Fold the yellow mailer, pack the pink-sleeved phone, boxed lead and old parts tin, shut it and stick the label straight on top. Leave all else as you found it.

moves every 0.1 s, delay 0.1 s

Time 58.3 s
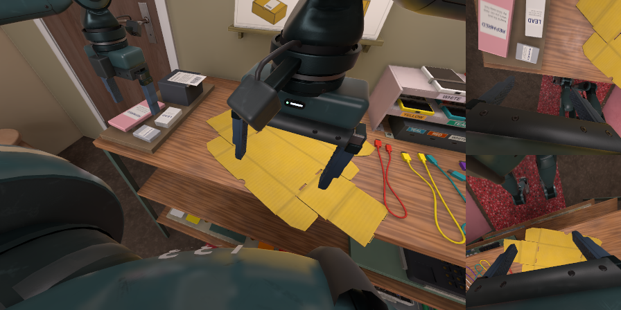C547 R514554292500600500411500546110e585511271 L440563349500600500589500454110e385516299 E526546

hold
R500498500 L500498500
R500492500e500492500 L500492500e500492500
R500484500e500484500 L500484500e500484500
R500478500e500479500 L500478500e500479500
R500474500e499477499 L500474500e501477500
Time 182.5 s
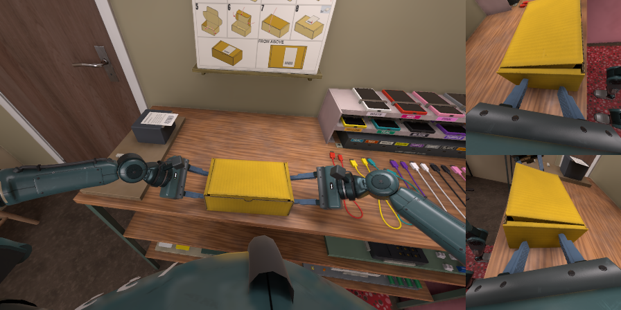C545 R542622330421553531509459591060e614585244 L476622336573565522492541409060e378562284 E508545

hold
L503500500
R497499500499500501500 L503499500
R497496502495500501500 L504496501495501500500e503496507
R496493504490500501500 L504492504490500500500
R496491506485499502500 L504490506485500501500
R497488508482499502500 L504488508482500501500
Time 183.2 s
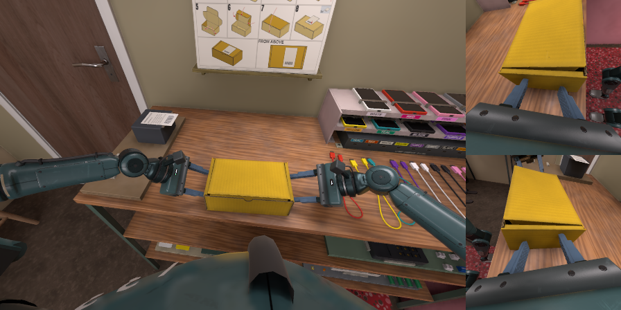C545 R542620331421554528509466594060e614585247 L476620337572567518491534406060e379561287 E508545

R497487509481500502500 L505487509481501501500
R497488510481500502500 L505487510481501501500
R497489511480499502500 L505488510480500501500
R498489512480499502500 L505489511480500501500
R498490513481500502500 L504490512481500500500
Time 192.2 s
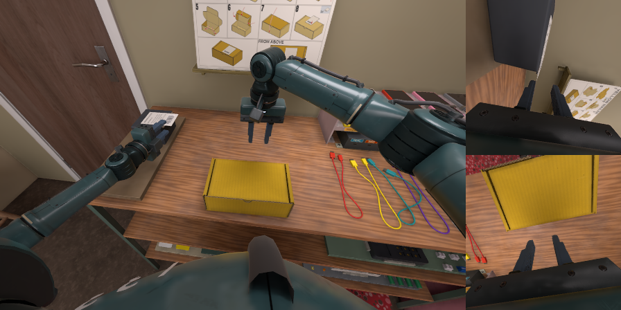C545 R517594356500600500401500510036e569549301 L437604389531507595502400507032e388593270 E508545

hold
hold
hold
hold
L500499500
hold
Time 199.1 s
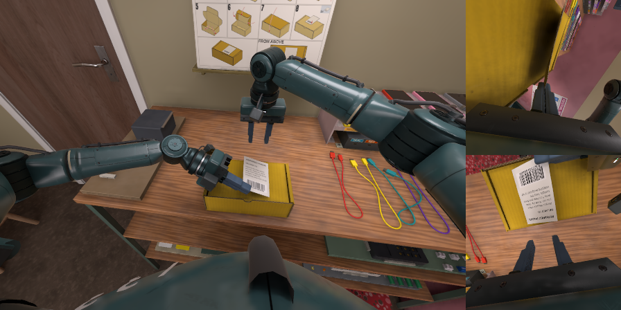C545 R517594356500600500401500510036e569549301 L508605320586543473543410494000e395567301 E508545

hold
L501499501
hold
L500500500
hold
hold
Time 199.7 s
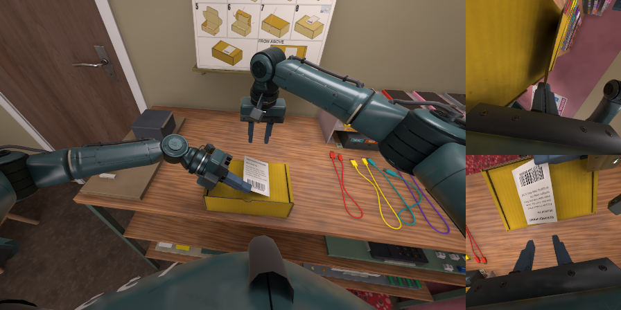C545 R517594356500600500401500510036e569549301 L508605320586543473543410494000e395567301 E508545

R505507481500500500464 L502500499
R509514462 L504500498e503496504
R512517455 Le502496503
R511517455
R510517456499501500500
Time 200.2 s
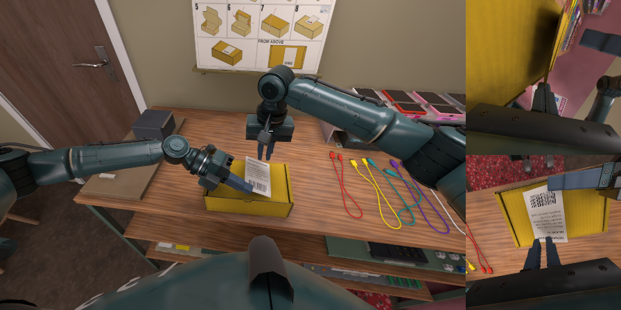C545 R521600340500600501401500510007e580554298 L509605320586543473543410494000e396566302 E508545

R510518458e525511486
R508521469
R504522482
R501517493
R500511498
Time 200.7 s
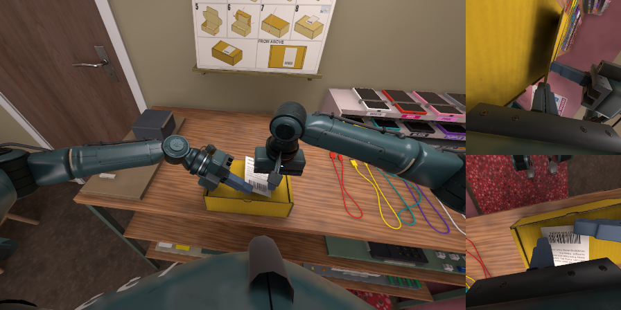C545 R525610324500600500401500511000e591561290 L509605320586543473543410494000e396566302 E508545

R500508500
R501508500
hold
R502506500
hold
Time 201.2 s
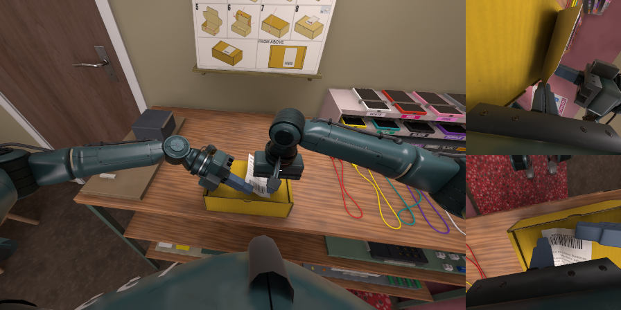C545 R524613324499600501401499511000e591563290 L509606320586543474543410494000e396566302 E508545

hold
L499499501500500500512
hold
hold
hold
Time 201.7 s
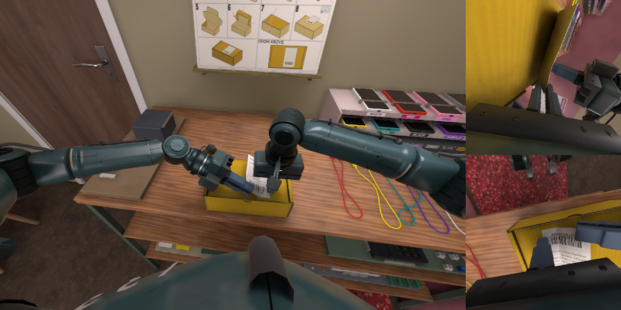C545 R524613324499600501401499511000e591563290 L509605320586543474543410494012e396566302 E508545

hold
hold
L497499501
L491496503
L487493504
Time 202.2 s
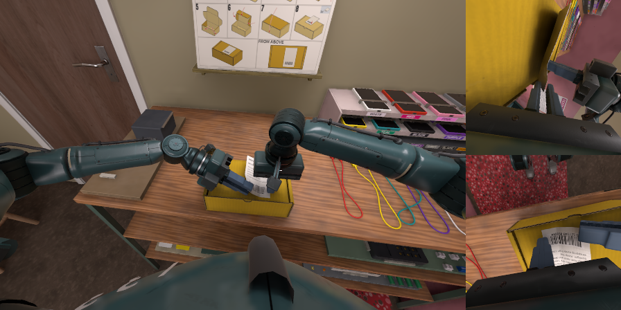C545 R524613324500600501401499511000e591563290 L508605320586543474543410494012e396566302 E508545

L486493505
L489494504
hold
hold
hold
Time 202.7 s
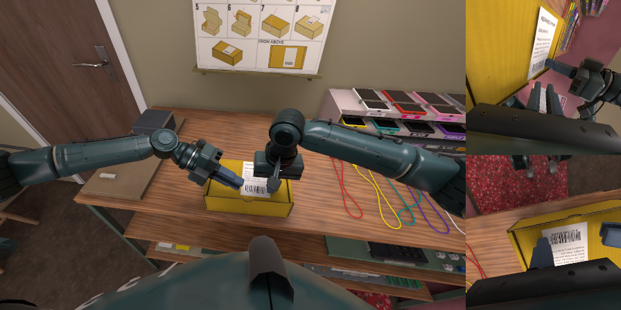C545 R524613324500600501401499511000e591563290 L502602322586543474543410494012e392564300 E508545

L500500501
L498499501499500499518
L491492501499496496500
R502504499 L483485500500491492500
R501498499 L479481500501488490500
R498492499 L478481500500488489500
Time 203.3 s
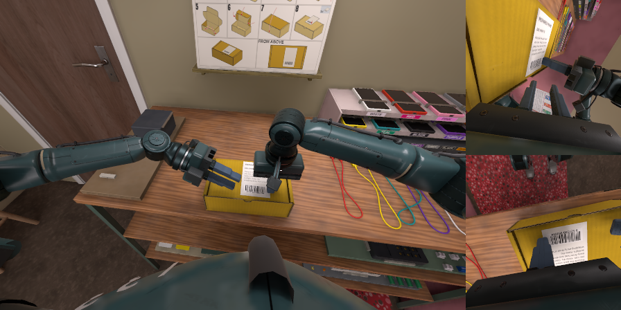C545 R524613324500600501401499511000e591563290 L498598322590537479538407497030e386564295 E508545

R480492501 L478480500500489489500
R465497502 L479482500500490490500
R473506502 L487489500500494493500
R491511501
R500509500
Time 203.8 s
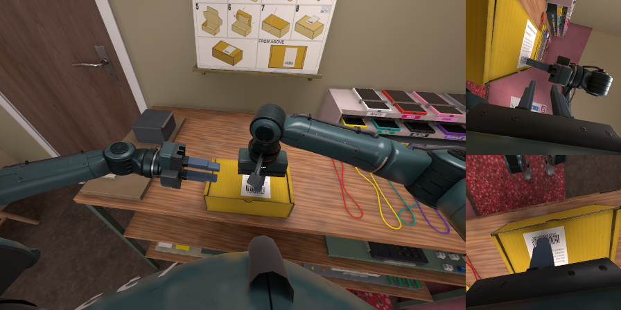C545 R515611325500600500401500511000e583563294 L488589322598521497521402503030e376563280 E508545

R501503500 L501500500500500500500
R501498500
R501492503
R502492519
R503497534 L500500500
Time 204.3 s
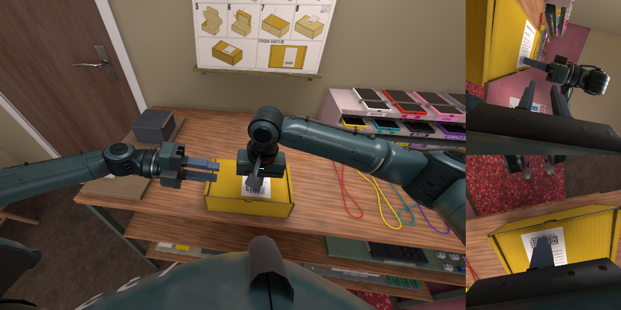C545 R514611325500600500401500511000e582563294 L488589322598520497520402503030e375563280 E508545

R502505526
R501511509
R500509500
R500503499
R500498499e501495501
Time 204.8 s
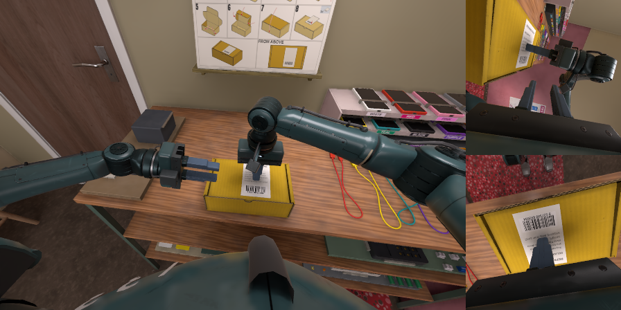C545 R515612335500600501401500511000e579562296 L488589322598520497520402502030e375563280 E508545

R501493502
R502493519
R503498535
R502505527
R501509509
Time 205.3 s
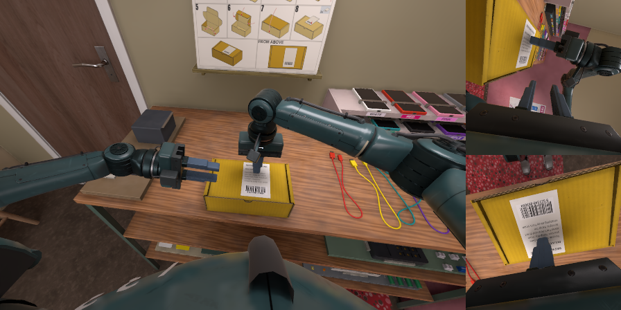C545 R516611343500600500401500511000e576559298 L488589322598520497520402503030e375563280 E508545

R501507500
hold
R500499499
R500494499500500500518
R500493500500500500500
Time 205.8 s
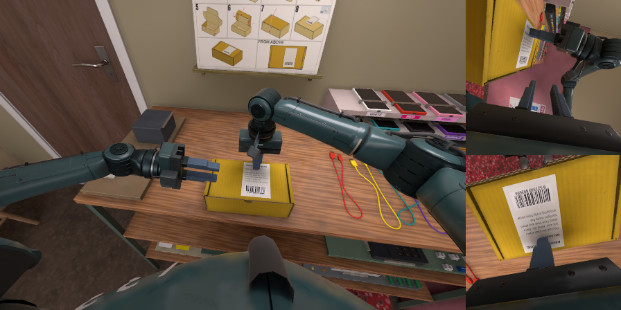C545 R516612345500600500401500511000e575560298 L488589322598520497520402503030e375563280 E508545

hold
hold
R500501500500500500518
hold
hold
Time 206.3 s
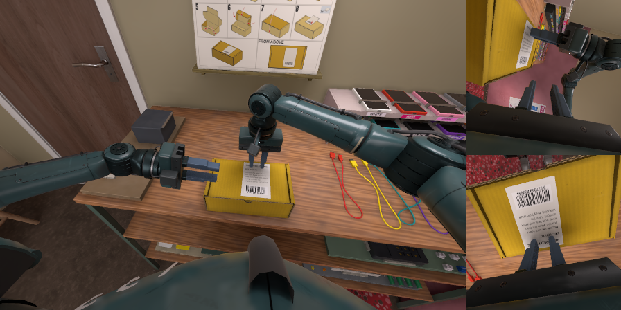C545 R516610345500600500401500511027e575559298 L488589322598520497520402503030e375563280 E508545

hold
R500501500
R500505500
R500510500
R500508500
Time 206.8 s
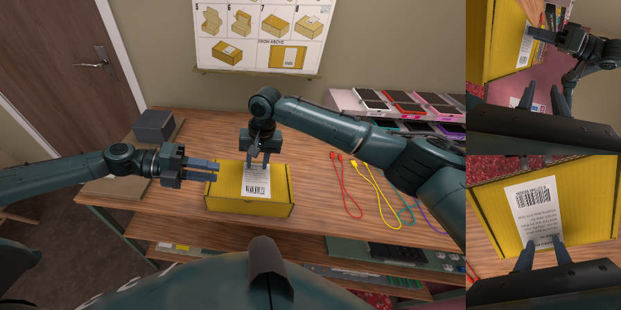C545 R517612345500600500401500511036e575559298 L488589322598520497520402503030e375563280 E508545

R500504500
R500499500
R500494496
R498493479
R497498465e517502494
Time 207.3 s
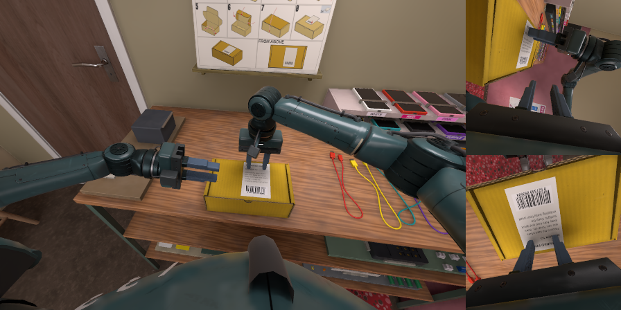C545 R516611343500600500401500511036e575560298 L488589322598520497520402503030e375563280 E508545

R498506474
R499511491
R500509499
R500503500
R500498500
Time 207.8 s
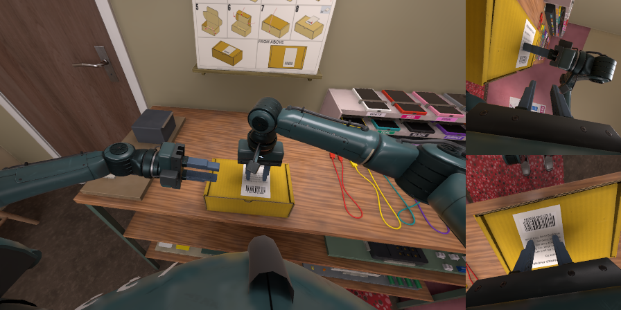C545 R515612335500600501401500511036e580561296 L488589322598520497520402502030e375563280 E508545

R500493496
R498493480
R497498466
R498506475
R499512492
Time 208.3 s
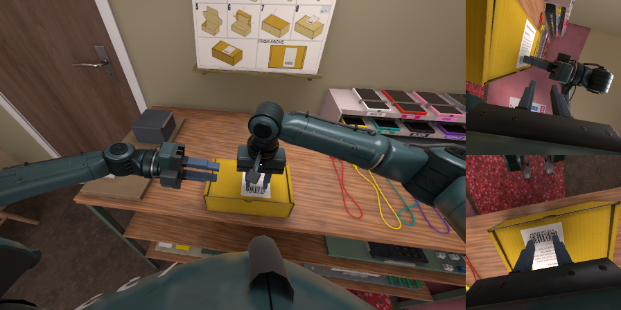C545 R514611325500600501401500511036e582562295 L488589322598520497520402502030e375563280 E508545

R500509500
hold
hold
R503487501 L491497501500500500540e496502492
R506471502499500500534 L483494502e492499486
R515468505 L479493502e492494487
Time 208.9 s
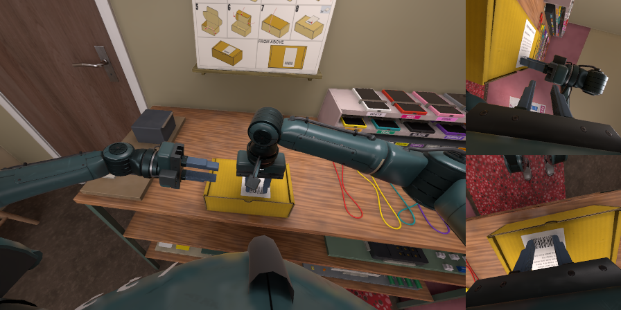C545 R515611325500600501401500511036e583562294 L486588322598520497520402502036e374563278 E508545

R525476507 L479492502
R533481511 L480493503
R537483512 L481493503
R538484512 L488496501
R537484512
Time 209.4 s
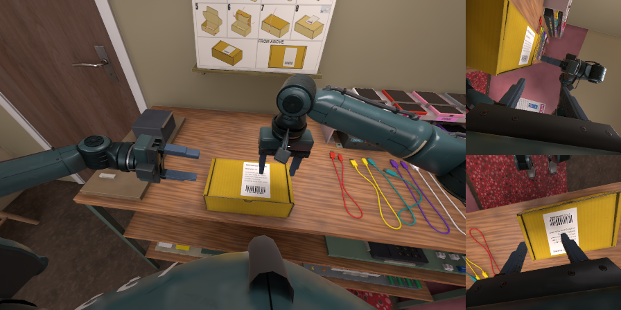C545 R529597329500600500401500511070e592555291 L475584323598521497521402502070e370558272 E508545

R537484512
R535485511e517488490
R521491507
hold
R500500501
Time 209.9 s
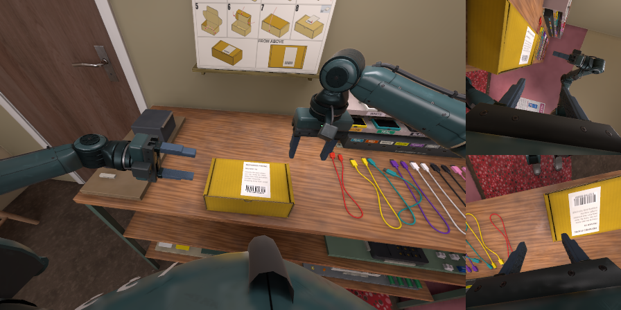C545 R547589334500600500401500511070e602550286 L474584323598520497520402502070e370558272 E508545

hold
hold
hold
hold
hold
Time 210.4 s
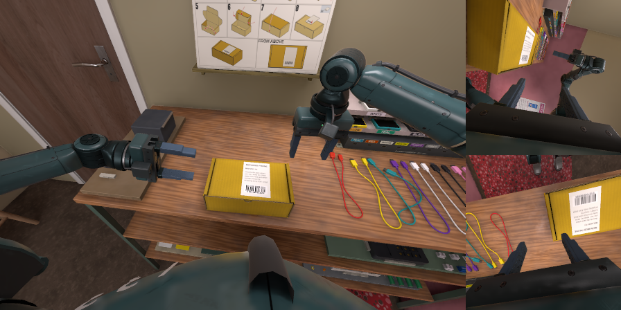C545 R547589335500600500401500511070e602550286 L474584323598520497520402502070e370558272 E508545

hold
hold
hold
hold
hold
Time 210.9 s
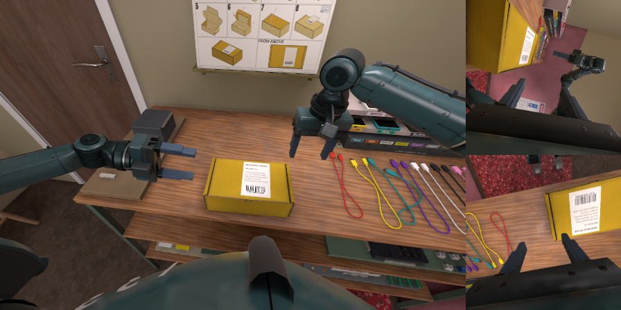C545 R547589335500600500401500511070e602550286 L474584323598520497520402502070e370558272 E508545

done
